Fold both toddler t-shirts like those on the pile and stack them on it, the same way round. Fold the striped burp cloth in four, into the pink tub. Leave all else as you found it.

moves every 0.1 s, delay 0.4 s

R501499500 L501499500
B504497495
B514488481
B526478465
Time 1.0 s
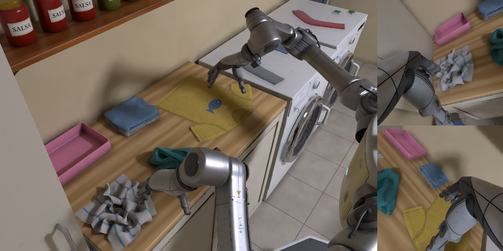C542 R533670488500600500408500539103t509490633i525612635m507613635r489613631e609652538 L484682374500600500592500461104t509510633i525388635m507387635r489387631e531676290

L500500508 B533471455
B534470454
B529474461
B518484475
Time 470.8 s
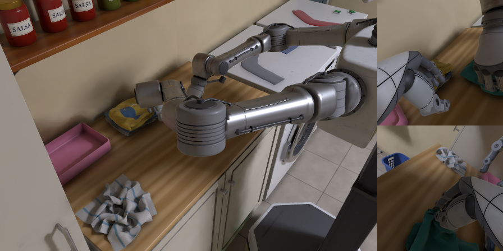C542 R505712490509599493440500420000t519551631i527561636m506558634r489554632e590654557 L471690476516597516536509407038t514477634i525422635m507422636r488421631e507611370

R510482512498505497500t503528484e507490512
R511484513498505497500t503528484e509490513
R511485514498505498500t503528484
R512486514498505498500t503528484
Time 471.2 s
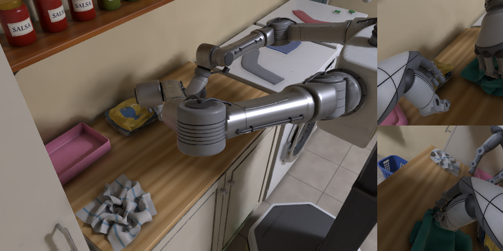C542 R508704494510599490434499425000t519551631i527561636m506558634r489554632e594651564 L471689476516597516536509407038t514477634i525422635m507422636r488421631e507611370

R512488515497507498500t503528484
R513489517496510497500t503528484
R514490518495511497500t503528484
R515490518495511497500t503528484
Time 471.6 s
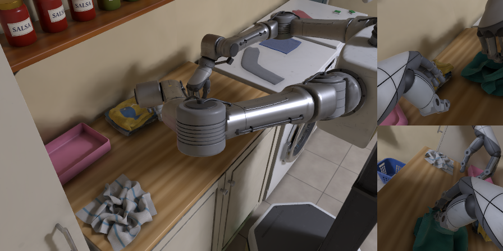C542 R512697500513598486428500431000t519550631i527561636m506558634r489554632e599647570 L471689476516597516536509407038t514477634i525422635m507422636r488421631e507611370

R515490519495511497500t503528484
R516491520495512497500t503528484 L502499500500499500500
R516492520495512497500t503528484 L503499501499498499500
R516493520495511497500t503528484 L504499502499498499500
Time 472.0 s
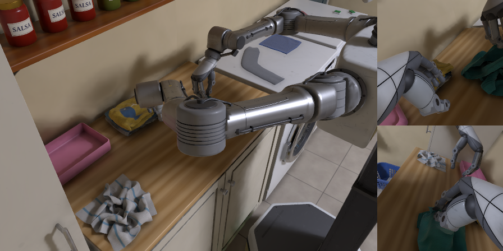C542 R517692507514597479419499441000t519550631i527561636m506558634r489554632e606647577 L471689476516597516536509407038t514477634i525422635m507422636r488421631e507611370

R517495520495511498500t503528484 L504499502499498500500
R517497521495511498500t503528484e524500513 L505500503499498500500
R517498520495512498500t503528484 L505500503499498500500
R516499520495512498500t503528484 L506500504499498500500
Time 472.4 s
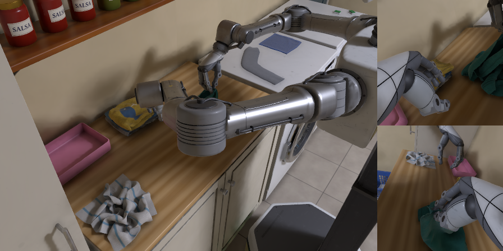C542 R523689515513594470410499456000t519550631i527561636m506558634r489554632e616647584 L471690476517597516537508408038t514477634i525422635m507422636r488421631e507611370

R516501520494512499500t503528484 L507500504499498500500
R517503520494512500500t503528484 L507501505499498500500
R517504520495512500500t503528484 L507501505500498500500
R517505520495512499500t503528484 L508501506500498499500
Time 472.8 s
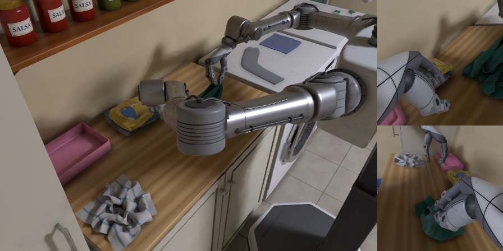C542 R529687523510591461404499472000t519551631i527561636m506558634r489554632e628648591 L472690477517597515540507409038t514477634i525422635m507422636r488421631e506611370

R517505519494513500500t503528484 L509501506499498499500
R517506519494513500500t503528484 L509501507499498500500
R517506518494512500500t503528484 L509501507499498500500
R516506518494512500500t503528484 L509501507
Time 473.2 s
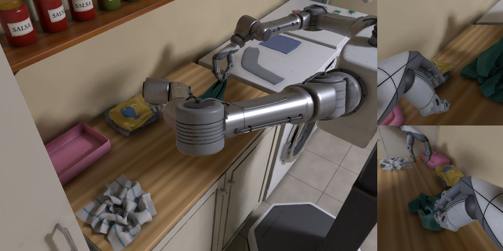C542 R535688532503588452400498490000t519551631i527561636m506557634r489554632e641651595 L475691479517598514543506410038t514477634i525422635m507422636r488421631e506612371

R515507516495512500500t503528484 L510501507499498500500
R514507514496510500500t503528484 L511502508499498500500
R513508514497509501500t503528484 L511502508499498500500
R513509513497509501500t503528484 L511501509
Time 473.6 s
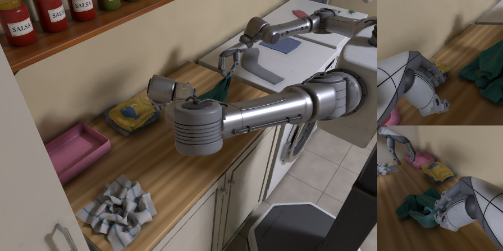C542 R542691540494583445400499510000t519551631i527561636m506557634r489554632e654656596 L478691482517598513546504411038t514477634i525422635m507422636r488421631e505614372

R513510512497510501500t503528484 L511502509500498499500
R512510512497510501500t503528484 L512502508499498499500
R512511511496509502500t503528484 L512502508499498500500
R511511511496509502500t503528484 L511502509499498500500e495504509
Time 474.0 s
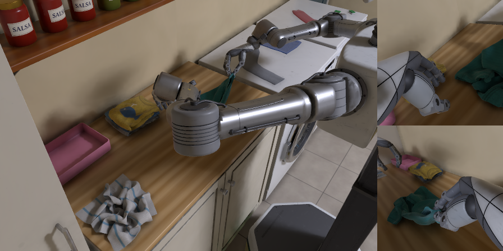C542 R547694547484579441403500525000t519551631i527561636m506557634r489554632e665661596 L482692485517598512548502412038t514477634i525422635m507422636r488421631e504616374

R509510508498507501500t503528484 L509502507
Rt503528484 L505500504
R501500500500501500500t503528484
Rt503528484
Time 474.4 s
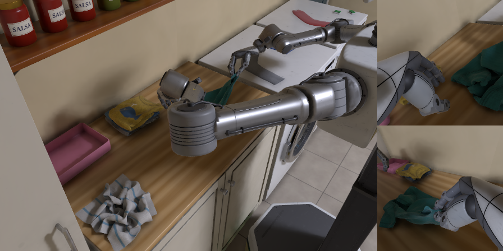C542 R551698552474576440408500539000t519551631i527561636m506557634r489554632e675667593 L486694489518598511551501414038t514477634i525422635m507422636r488421631e502619377

R501499499t503528484
Rt503528484
Rt503528484
R501499500t503528484 L501499500
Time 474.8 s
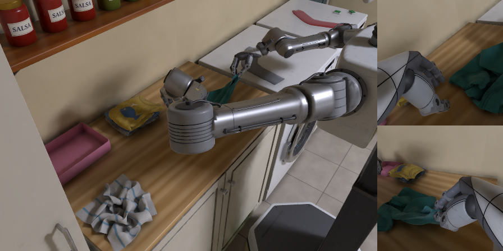C542 R553701554470575441411500545000t519551631i527561636m506557634r489554632e678671591 L488694491518598511552500414038t514477634i525422635m507422636r488421631e501619379

R499499501t503528484 L500499501 B498500500
R498499503t503528484 L499499503 B496500501
R498499504t503528484 L498499505 B494500501
R498499505t503528484 L497499506 B493501501
R496500507t503528484 L495499508 B491501501
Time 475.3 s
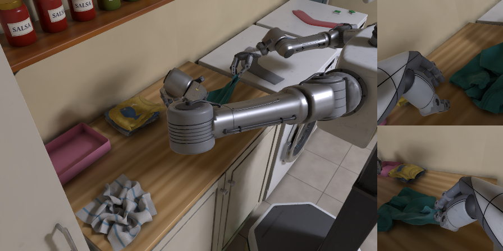C542 R553701554470575441411500545000t519551631i527561636m506557634r489554632e678671591 L488694491518598511551500414038t514477634i525422635m507422636r488421631e501619379

R494500508t503528484e493494503 L494499509 B489501501
R494499509500501500500t503528484e493493503 L493499510 B488500502
R494498510t503528484 L493498510 B487501502
R493499511t503528484 L492499511 B486501502
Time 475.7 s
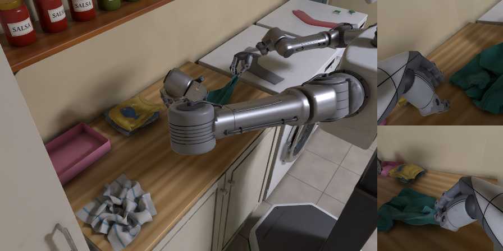C542 R553701554470575441410500545000t519551631i527561636m506557634r489554632e678670590 L488694491518598511552500414038t514477634i525422635m507422636r488421631e502620379

R492499512t503528484 L491499513500501500500 B485501502
R492499512t503528484 L491499514 B485501502
R492499513500501500500t503528484 L491498514 B484501502
R491499513t503528484 L491499513 B484501502
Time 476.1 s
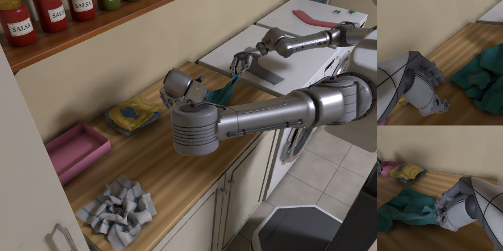C542 R553701554470575440411500545000t519551631i527561636m506557634r489554632e679668588 L488694491518598511552500415038t514477634i525422635m507422636r488421631e504621379

R491499512t503528484 L490498513 B484501503
R491499512t503528484 L490499514 B484501502
R491498513t503528484 L490499514 B484501502
R492499513500501500500t503528484 L491499513500501501500 B484501502
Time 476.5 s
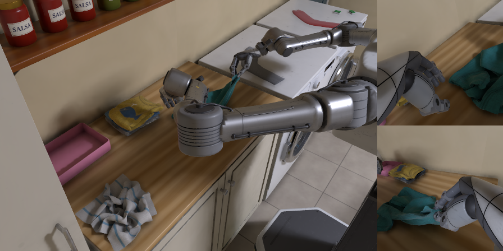C542 R552701554470575440410500544000t519551631i527561636m506557634r489554632e679666584 L488695492519598511552500414038t514477634i525422635m507422636r488421631e507622379

R493498512t503528484 L492499512 B485501502
R493499510501501501500t503528484 L493499511 B486501502
R493499510t503528484 L493498511 B487500502
R494499509500501500500t503528484 L493499510e498498514 B489500502
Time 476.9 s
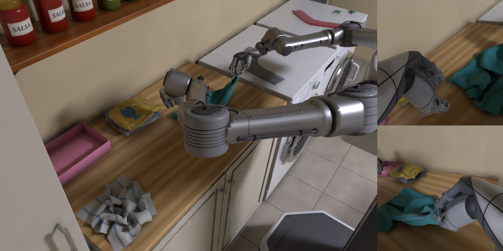C542 R552701554471574440410500544000t519551631i527561636m506557634r489554632e679664580 L487695492518598511552500415038t514477634i525422635m507422636r488421631e510623380

R496499508t503528484 L494499508e498499513 B490501501
R496500506t503528484 L495499507 B491501501
R496499504t503528484 L497499505 B493500501
R498499503t503528484 L498499503 B495500501
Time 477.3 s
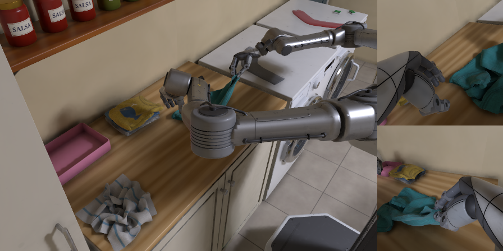C542 R552701554470575441410499544000t519551631i527561636m506557634r489554632e680663576 L487694491518598511552500415038t514477634i525422635m507422636r488421631e514624380

Rt503528484 L499499503500501500500 B497500500
Rt503528484
R501499500t503528484
Rt503528484
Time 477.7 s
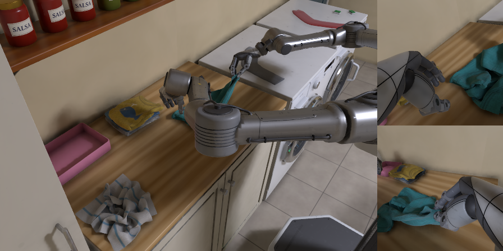C542 R552701554470574440410500544000t519551631i527561636m506557634r489554632e680661574 L487694491518598511552500415038t514477634i525422635m507422636r488421631e516623381

Rt503528484
Rt503528484
Rt503528484
Rt503528484
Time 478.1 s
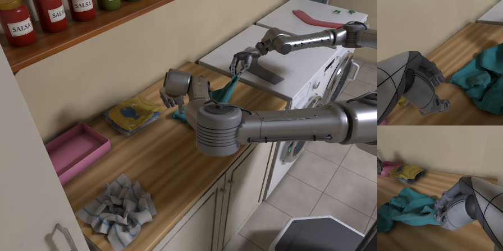C542 R552701555470574440411500545000t519551631i527561636m506557634r489554632e680661573 L487694492518598511552500414038t514477634i525422635m507422636r488421631e517623381

Rt503528484
Rt503528484
Rt503528484
Rt503528484
Rt503528484 L506502500500502501500
Rt503528484 L512505501500505501500
Rt503528484 L516507502500507501500
Rt503528484 L517508502500508502500
Rt503528484 L517508502500508502500
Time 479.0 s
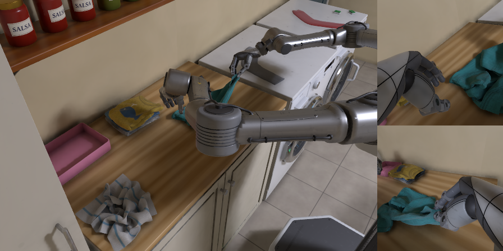C542 R552701555470575440411500545000t519551631i527561636m506557634r489554632e680661574 L487694492518598511552500414038t514477634i525422635m507422636r488421631e517623381

Rt503528484 L517508502500508502500
Rt503528484 L517508501500508502500
Rt503528484 L517508501501508501500
Rt503528484 L517508502501507501500
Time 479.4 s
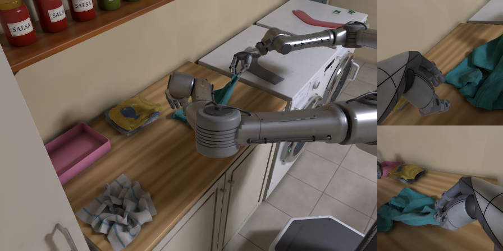C542 R552701555470575440411500545000t519551631i527561636m506557634r489554632e680661574 L493698492517598509543501410038t514477634i525422635m507422636r488421631e517625381

Rt503528484 L517508502500507502500
Rt503528484 L517508502500508502500
Rt503528484 L517508502500508501500
Rt503528484 L517508502500508501500
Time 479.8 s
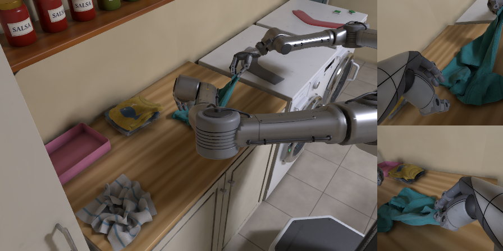C542 R552701555470575440411500545000t519551631i527561636m506557634r489554632e680661574 L500702493515599508532502405038t514477634i525422635m507422636r488421631e516627382

Rt503528484 L516507501500507502500
Rt503528484 L516508501500507502500
Rt503528484 L517509501500508501500
Rt503528484 L517508501500508501500
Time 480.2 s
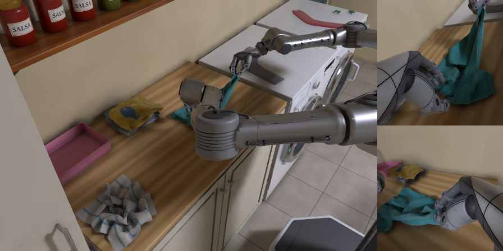C542 R552701555470575440411500545000t519551631i527561636m506557634r489554632e680661574 L506706494514599506521503402038t514477634i525422635m507422636r488421631e516629383

Rt503528484 L517508502500507502500
Rt503528484 L512505501500505501500
Rt503528484
Rt503528484
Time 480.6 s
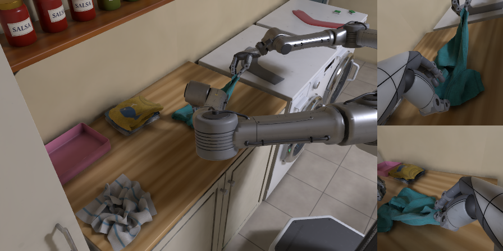C542 R552701555470575440411500545000t519551631i527561636m506557634r489554632e680661574 L513709495512599504510503401038t514477634i525422635m507422636r488421631e516631385

Rt503528484
Rt503528484
Rt503528484
Rt503528484 L503502502501500501500t500499500i500501500m500501500r500501500
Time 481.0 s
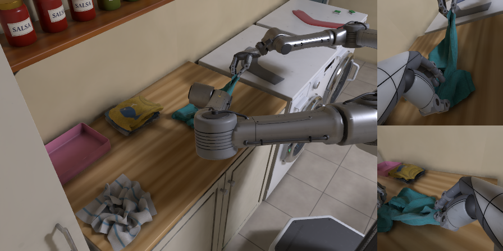C542 R552701555470575440411500545000t519551631i527561636m506557634r489554632e680661574 L517712496511599503502503400038t514477634i525422635m507422636r488421631e516632386

Rt503528484 L506509506e500508508
Rt503528484 L508514509501500501500r500503500e500512513
Rt503528484 L507515508501500501500t500495499i500503499m500502499
Rt503528484 L506515505501500501500t500499500i500501500m500501500r500501500
Rt503528484 L504513501t500497500i500501500m500501500
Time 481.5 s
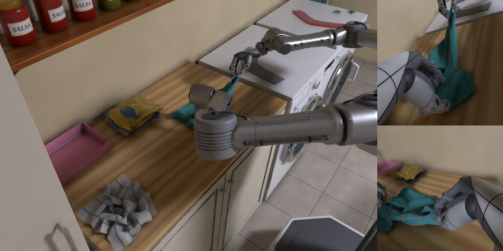C542 R552701555470575440411500545000t519551631i527561636m506557634r489554632e680661574 L518713497510599504502504400037t514476634i525422635m507422636r488421631e516633386

Rt503528484 L502511499t500501500
Rt503528484 L501510499
Rt503528484 L501510500
Rt503528484 L501509499
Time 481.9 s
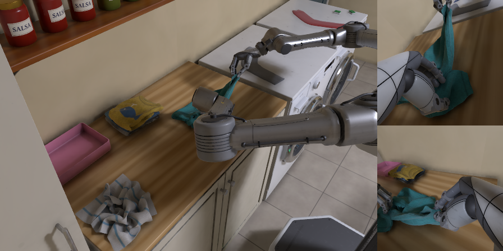C542 R552701555470575440411500545000t519551631i527561636m506557634r489554632e680661574 L520720500509599505502505400033t515474634i525424635m506424635r489424631e516638389

Rt503528484 L501507499
Rt503528484 L500504499
Rt503528484 L501502499
Rt503528484 L501501499
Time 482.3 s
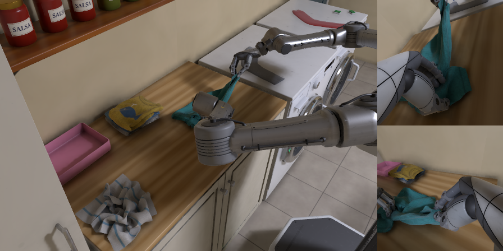C542 R552701555470575440411500545000t519551631i527561636m506557634r489554632e680661574 L520724500509599505502505400034t515474634i525424635m506424635r489423631e517642390

Rt503528484
Rt503528484 Lt500501501
Rt503528484
Rt503528484
Rt503528484
